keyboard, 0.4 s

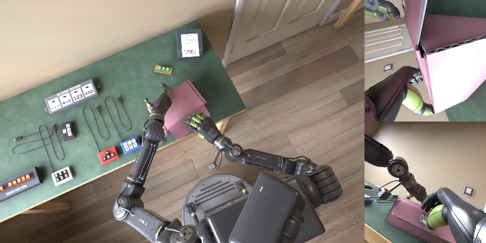R 7 1266 336, -70 54 46, -33 -82 47, 9, tips 14 36 123, 21 61 125, 4 60 125, -13 61 121, -27 63 109. L -139 1274 468, -51 47 72, -81 0 -58, 72, tips 16 -3 125, 21 -90 126, 4 -90 125, -13 -91 121, -27 -92 108. Base. Camera 1349, -2 96 26, 100 2 0

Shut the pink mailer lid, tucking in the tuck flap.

R> d26 r15 s46 k2 l1 z3 thumb 0 -3 1
